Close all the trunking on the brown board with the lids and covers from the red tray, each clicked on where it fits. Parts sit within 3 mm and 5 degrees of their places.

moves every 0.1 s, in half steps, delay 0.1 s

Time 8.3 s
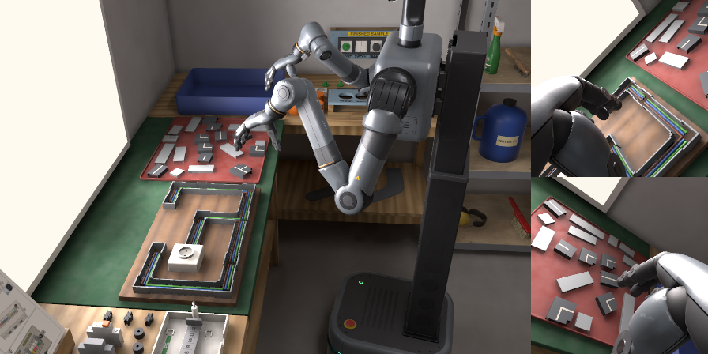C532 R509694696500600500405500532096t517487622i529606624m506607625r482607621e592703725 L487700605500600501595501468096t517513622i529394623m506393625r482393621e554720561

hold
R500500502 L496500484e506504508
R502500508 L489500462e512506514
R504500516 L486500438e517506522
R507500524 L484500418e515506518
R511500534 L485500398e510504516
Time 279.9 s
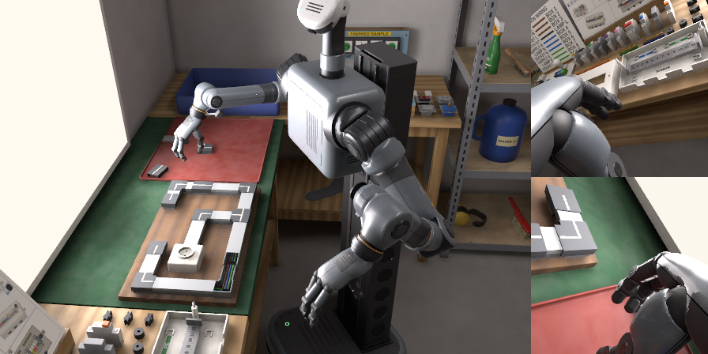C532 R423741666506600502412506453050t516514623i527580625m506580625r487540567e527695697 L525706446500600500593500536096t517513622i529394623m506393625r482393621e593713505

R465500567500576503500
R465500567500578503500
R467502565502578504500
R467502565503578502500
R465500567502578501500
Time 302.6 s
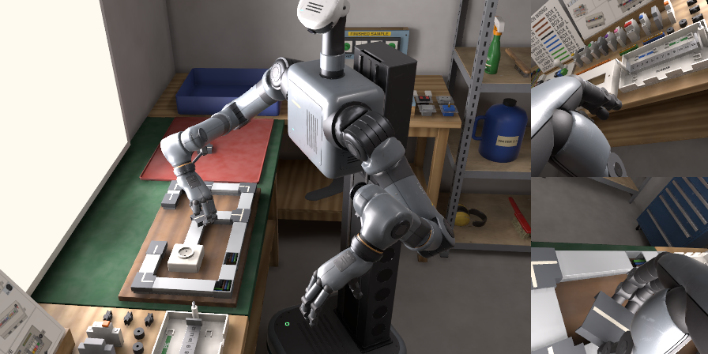C532 R444741571500600500556500417041t516518624i526575625m506575625r487542557e465704664 L525706446500600500593500536096t517513622i529394623m506393625r482393621e593713505

R561498400498430499500
R561500400500432500500
R552504411500442500500
R544510428500454500500
R535516446499472502500
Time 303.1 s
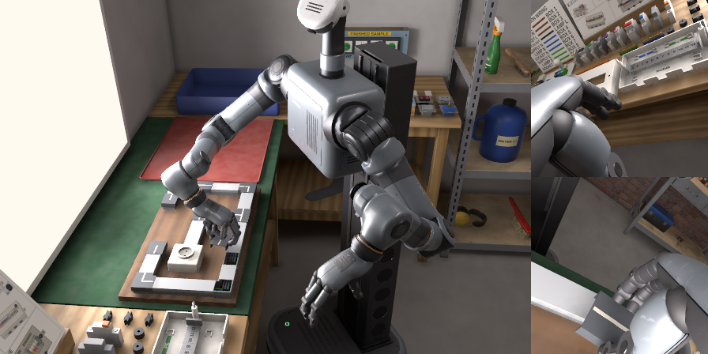C532 R461741543500600501597500475041t516518624i526575625m506575625r487542557e454702630 L525706446500600500593500536096t517513622i529394623m506393625r482393621e593713505

R522518462499488502500
R510512480
R504504495498500499500
hold
hold
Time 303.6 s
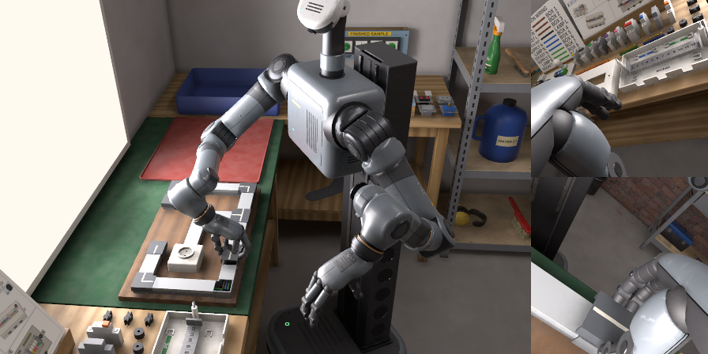C532 R467745533500600501599500488041t516518624i526575625m506575625r487542557e455700619 L525706446500600500593500536096t517513622i529394623m506393625r482393621e593713505

R492504501498500486500
R486508502498500473500
R489512501499502479500
R496512499
R506508499500500500500
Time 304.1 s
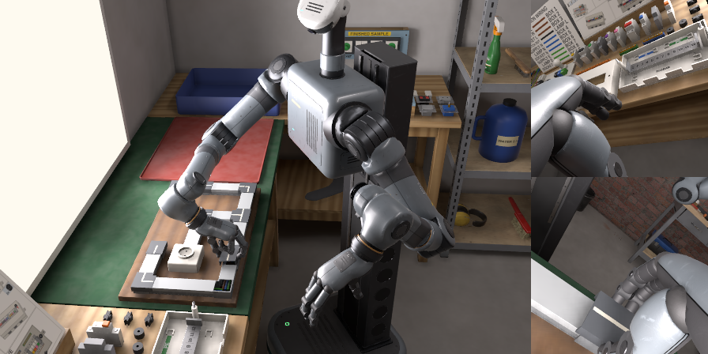C532 R465746534512599500599488488041t516518624i526575625m506575625r487542557e456701618 L525706446500600500593500536096t517513622i529394623m506393625r482393621e593713505

R510502500
R507502501500500503500
R503504500501500506500
R503506500501500511500
R504506498500500516500
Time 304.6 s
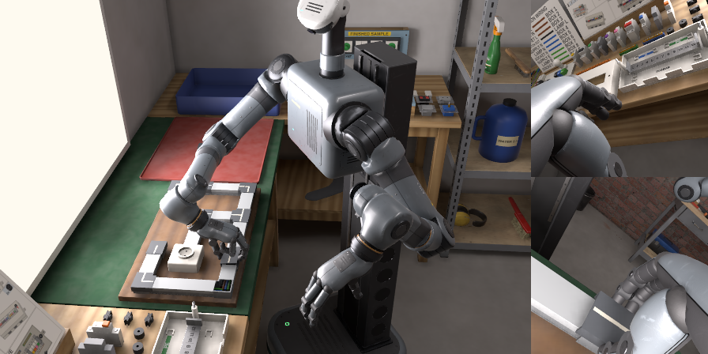C532 R466748534511599500599489488041t516518624i526575625m506575625r487542557e456702618 L525706446500600500593500536096t517513622i529394623m506393625r482393621e593713505

R503506500502500514500
R502506501501500511500
hold
R500502500
hold
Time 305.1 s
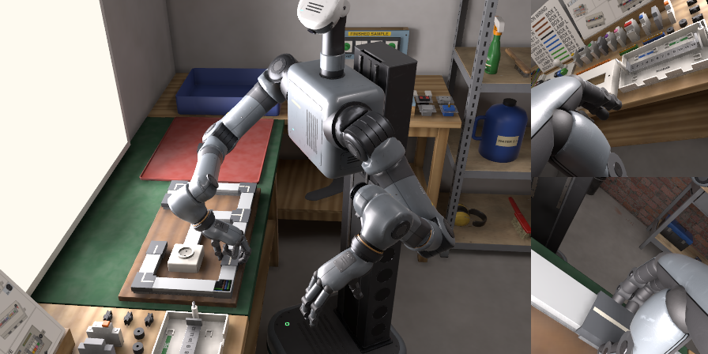C532 R466749534501600501599499488041t516518624i526575625m506575625r487542557e456702618 L525706446500600500593500536096t517513622i529394623m506393625r482393621e593713505

hold
R500516500
R500530500
R499532502
R499534502
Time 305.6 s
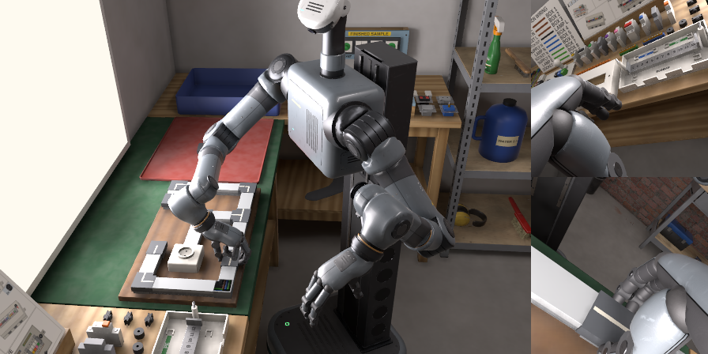C532 R466750533501600501599500488041t516518624i526575624m506575624r487542557e456702618 L525706446500600500593500536096t517513622i529394623m506393625r482393621e593713505

hold
hold
R497520500
R497510500
R497500500
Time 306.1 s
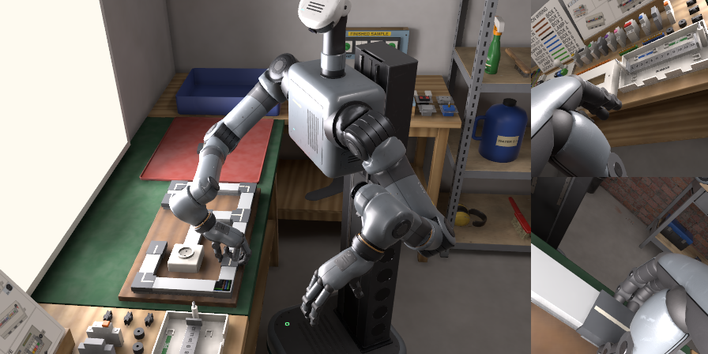C532 R466751534500600500599500488041t516517623i526574624m506574624r487542557e457702618 L525706447500600500593500536096t517513622i529394623m506393625r482393621e593713505

R497492500
R497490500
hold
hold
R500494500t502518497i499491499m500491498
R500496500t500499500i500499500m500499500
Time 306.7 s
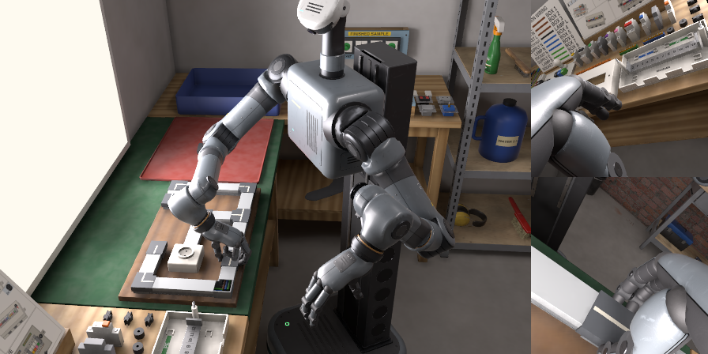C532 R466751534501600501599499488041t516517624i526575625m506575625r487542557e456702618 L525706446500600500593500536096t517513622i529394623m506393625r482393621e593713505

Ri500501500m500501500
Rt500499500i500501500m500501500
R497496500t500499500i500502500m500502500
R499492502t500498500i500502500m500502500
R498472503t500492500i501509500m500508500r500499503
R494454511500504500500t501488499i501514499m500513499r500499505
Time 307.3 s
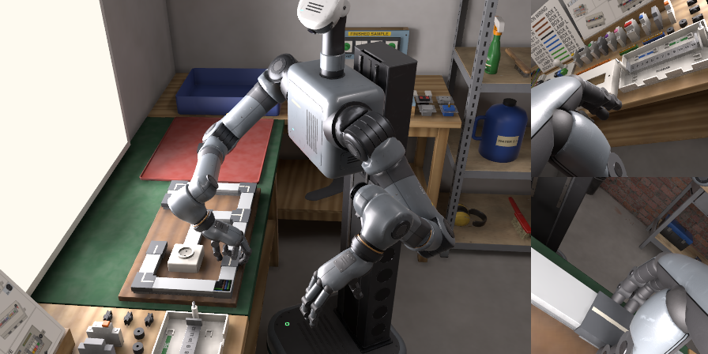C532 R466749534501600501599500488047t516514624i526578625m506578625r487542557e456702619 L525706446500600500593500536096t517513622i529394623m506393625r482393621e593713505

R476458540500516500500t501489500i501511500r500499505
R458474574500526500500t500494500r500499506
R445488599500534500500t500498500m500502500r500499505
R441494611501540498500
R441498617501544498500
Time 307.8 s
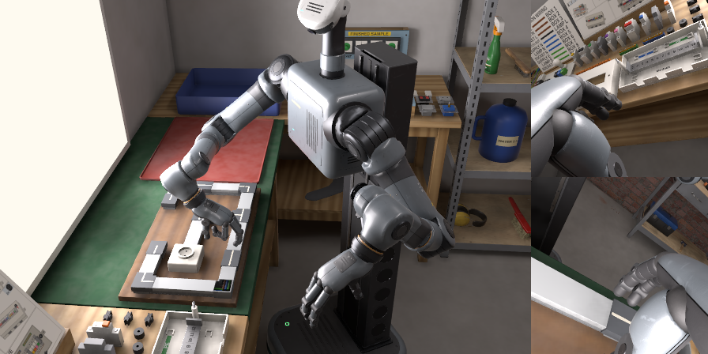C532 R458741547500600501596500470072t517502624i528591625m506591624r487540565e454702636 L525706446500600501593500536096t517513622i529394623m506393625r482393621e593713505

R446502618500546500500
R450502619500546500500
R453500618500548500500
R456500621501550498500
R458502622501550498500e573474601
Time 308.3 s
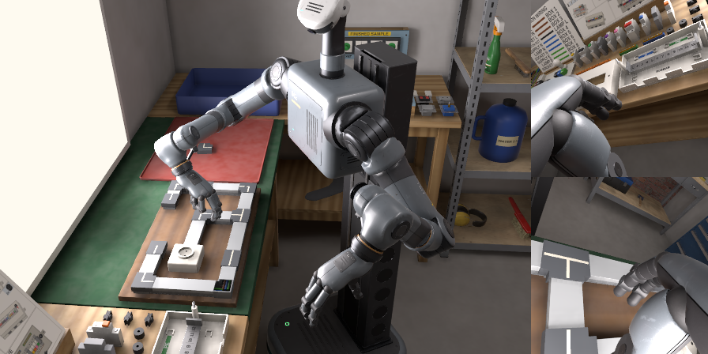C532 R444740580501600500574499432072t517503623i528591625m506591624r487540566e465700670 L525706446500600501593500536096t517513622i529394623m506393625r482393621e593713505

R462502623500550500500
R467502624500552500500
R471502625500552500500
R474500624500552500500
R475500626502552501500
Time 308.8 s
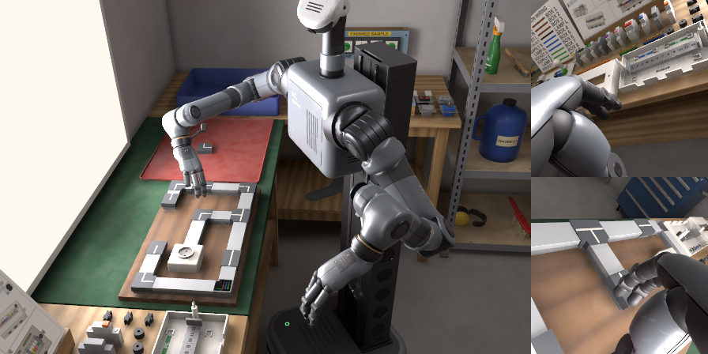C532 R434741613501600499533498406072t517503623i528591625m506591624r487540566e487690695 L525706446500600501593500536096t517513622i529394623m506393625r482393621e593713505

R478502628503552500500
R483502629501550498500
R488502628500550500500
R490502629502550501500
R494502630503548500500
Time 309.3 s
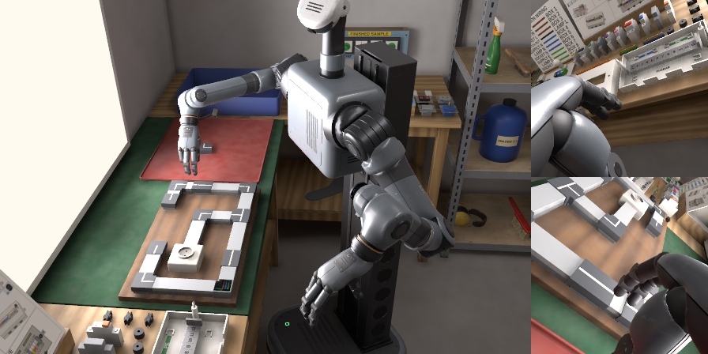C532 R429740648500600498485498401072t517503623i528591625m506591624r487540566e512684703 L525706446500600501593500536096t517513622i529394623m506393625r482393621e593713505

R498502628501548498500
R501502628500546500500
R505504626500542500500
R507508620500540500500
R508518603503534500500
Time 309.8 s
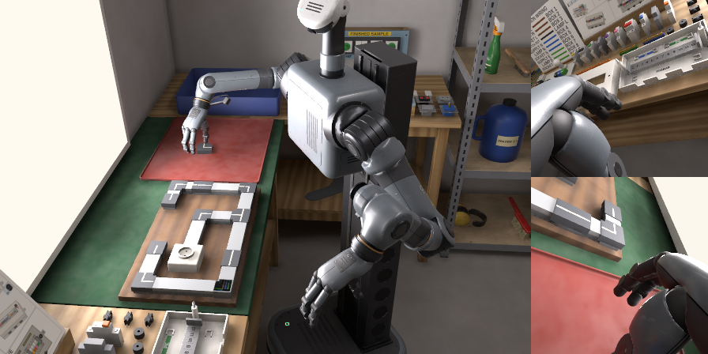C532 R429741683500600498445498417072t517503623i528591625m506591624r487540566e528685702 L525706446500600501593500536096t517513622i529394623m506393625r482393621e593713505

R509526583503526500500
R507534556501516498500
R504534534500508500500e498504499
R502522514
R500508503
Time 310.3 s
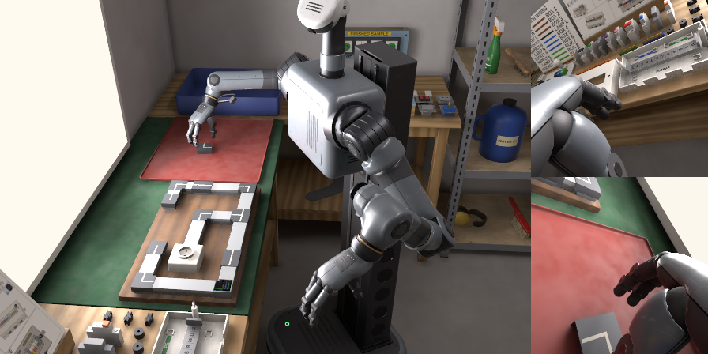C532 R431748703500600499428499431072t517503623i528591625m506591624r487540566e531687701 L525706446500600500593500536096t517513622i529394623m506393625r482393621e593713505

hold
hold
R497518500503500500500
R496534499
R497534498
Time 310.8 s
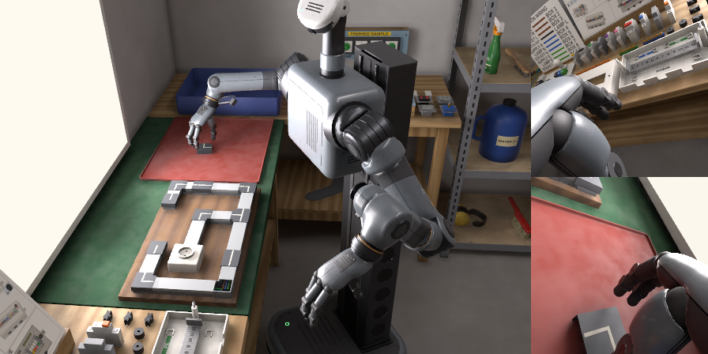C532 R431750703500600500428500431072t517503623i528591625m506591624r487540566e530687701 L525706446500600500593500536096t517513622i529394623m506393625r482393621e593713505

R500526500
R500514500
hold
hold
Rt500504500i500498500m500497500
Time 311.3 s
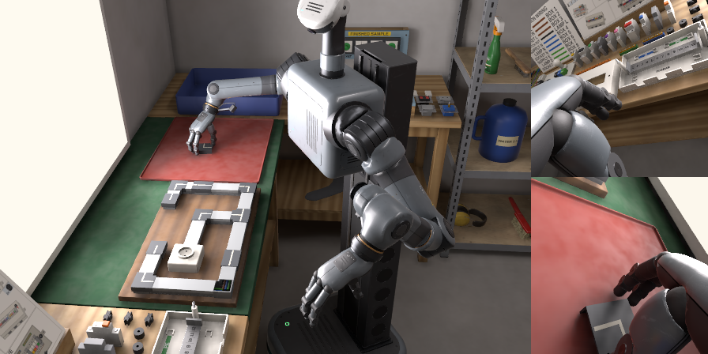C532 R430756703500600500428500431072t517503623i528591625m506591624r487540566e529689700 L525706446500600500593500536096t517513622i529394623m506393625r482393621e593713505

Rt500506500i500496500m500495500
Rm500495500
Rt500505500i500496500m500495500
Rt500505500i500496500m500495500
Rt500505500i500496500m500495500
Rt500501500i500501500m500499500
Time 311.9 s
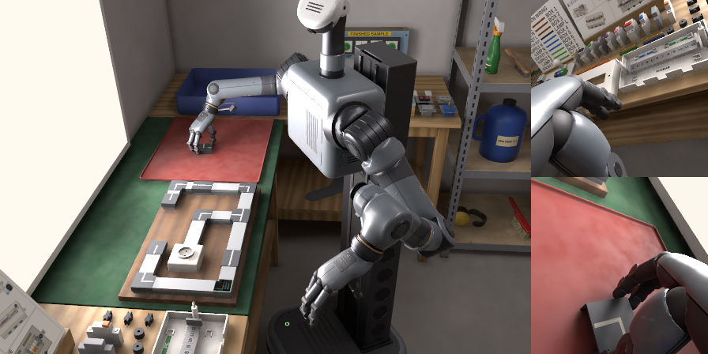C532 R431756703500600500428500431059t517509623i527585625m506584624r487540566e529689700 L525706446500600500593500536096t517513622i529394623m506393625r482393621e593713505

Rt501514499i500495500m500495499r500500499
Rt502527496i499489499m500489498r500500497
Rt502535493i499483498m500484496
R500496500m500483496r500500497
R500474500500498500500t503534493i499481498m500481496r500500497
R502450494500496500500t504534492r500500497
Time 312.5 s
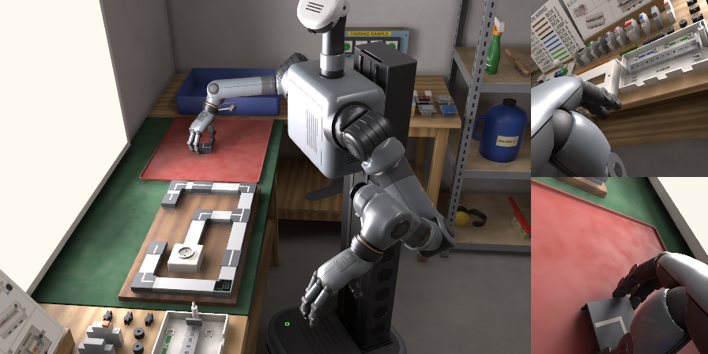C532 R431755703500600500428500431055t516513623i527584625m506584624r487540563e529689700 L525706446500600500593500536096t517513622i529394623m506393625r482393621e593713505

R506438469500486500500r500500497
R510440439500474500500r500500497
R514456407500466500500
R519474388501460498500e499486507
R521490379500456500500r500501498e487488507
